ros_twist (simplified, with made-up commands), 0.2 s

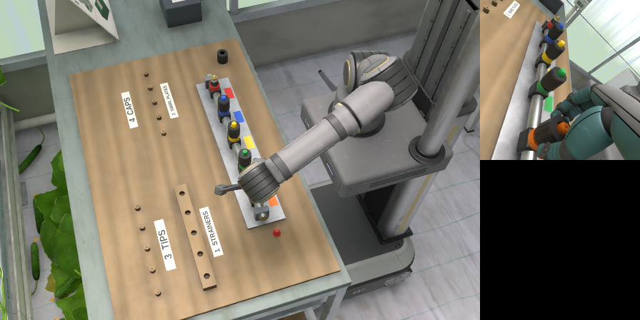R 393 164 94, 1 -1 -100, -46 -89 0, 32, tips 13 15 105, 20 60 105, 5 60 105. Base. Camera 626 766 1135, -17 -54 -82, -95 30 0

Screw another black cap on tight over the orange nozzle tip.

twist: {linear: {x: 0.003, y: 0.002, z: 0.002}, angular: {x: 0.00, y: 0.00, z: 2.19}}
gripper: {position: 0.036}
thumb: {thumb_x: 0.000, thumb_y: 0.006, thumb_z: 0.000}
index: {index_x: 0.000, index_y: 0.000, index_z: 0.000}
middle: {middle_x: 0.000, middle_y: 0.000, middle_z: 0.000}
cmd_vel: {linear: {x: 0.000, y: 0.000}, angular: {z: 0.00}}
